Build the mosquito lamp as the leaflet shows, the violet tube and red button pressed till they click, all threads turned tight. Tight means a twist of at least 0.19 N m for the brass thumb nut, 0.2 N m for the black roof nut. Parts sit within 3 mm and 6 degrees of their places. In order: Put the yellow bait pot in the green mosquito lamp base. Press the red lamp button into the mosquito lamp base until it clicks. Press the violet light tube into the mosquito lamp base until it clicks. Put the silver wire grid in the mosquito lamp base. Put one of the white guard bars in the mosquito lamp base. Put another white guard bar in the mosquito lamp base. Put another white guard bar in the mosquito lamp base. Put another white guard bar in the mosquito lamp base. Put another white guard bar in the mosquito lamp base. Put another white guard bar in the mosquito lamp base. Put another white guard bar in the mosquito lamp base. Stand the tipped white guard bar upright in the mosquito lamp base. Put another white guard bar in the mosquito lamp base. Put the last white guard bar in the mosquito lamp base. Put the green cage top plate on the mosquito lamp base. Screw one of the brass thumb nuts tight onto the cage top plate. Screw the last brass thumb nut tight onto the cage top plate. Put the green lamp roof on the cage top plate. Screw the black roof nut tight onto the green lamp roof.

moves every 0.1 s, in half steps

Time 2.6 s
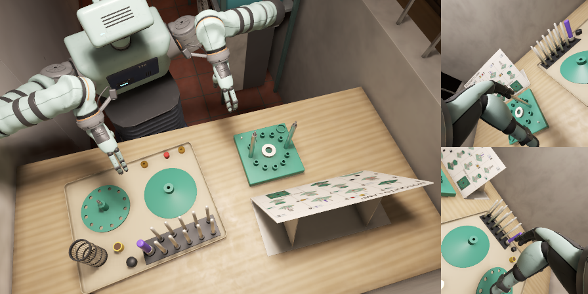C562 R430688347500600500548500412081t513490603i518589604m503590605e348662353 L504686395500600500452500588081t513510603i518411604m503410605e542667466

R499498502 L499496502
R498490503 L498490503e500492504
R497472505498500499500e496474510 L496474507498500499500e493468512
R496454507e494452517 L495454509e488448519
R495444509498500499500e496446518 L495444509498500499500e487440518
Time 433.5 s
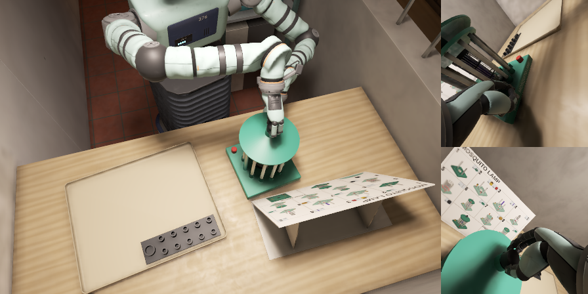C562 R538682365499600500500500400019t505523603i521554605m505555605e463637386 L543740402498600495529505596000t528434580i524407602m504466554e586717488

R500496500498538499500
R502496501498514499500t515526490i497487496m499489495
hold
Rt517526490 Li499519504
R500498500500500500500
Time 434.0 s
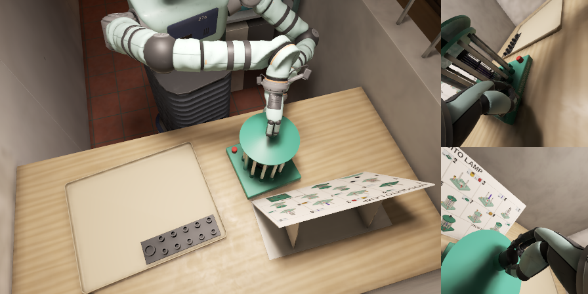C562 R538682365500600499483499401018t505523603i520554605m505553604e467636390 L543740402498600495529505596000t528434580i523408602m504466554e586717488

hold
R500498500t517526490i497486495
hold
Rt516523492i497488496m500491497 L501518504i500519505
R503498499t507510498i499495499m500496499 L501502509
R504496499503502499500t499500500i501500500m500501500 L505480515
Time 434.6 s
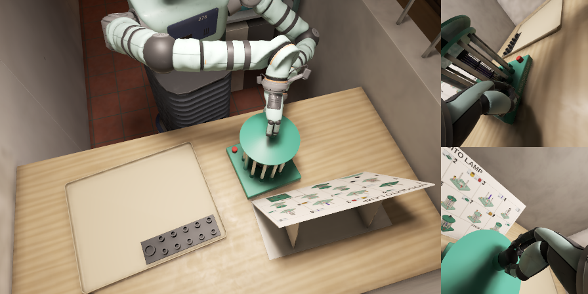C562 R537682365500600499483499401019t507523604i520555605m505553604e466636390 L543739403498600496528504596000t528434580i524410603m504466554e587716488

R504496501503504499500t500499500i500501500m500502500 L520460526i500518503
R501496503502504501500t501499500i500502500m500502500 L538448537i500500499
R499476504502500501500t502499500i500503500m500503500 L547456540i501487497
R492452505500496500500t503497500i500505500m500505500 L551470540i501483496
R467446514500496500500t505491500i500510500m500511500 L545480533
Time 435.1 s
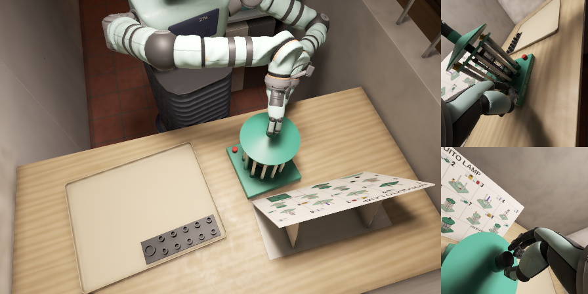C562 R538677365500600500482500402026t506519604i521558605m505557604e466633391 L554729412500600500529500596000t528435580i524414604m504466554e595705497

R439452522t505487500i500514500m500515500 L534484525i500494498e507486534
R417464530t504490501m501511501 L516490514
R404478536t503495501i499506500
R405486534
R414486531m500501500
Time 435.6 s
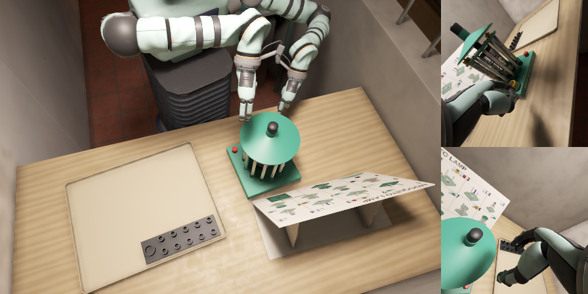C562 R517668373500600499483499401052t512507605i520572605m505571606e446620389 L559728415500600500529500596000t528435580i524408602m504466554e596702502

R433488527
R449492522e459492496 L499498502
R469494514
hold
R496498501
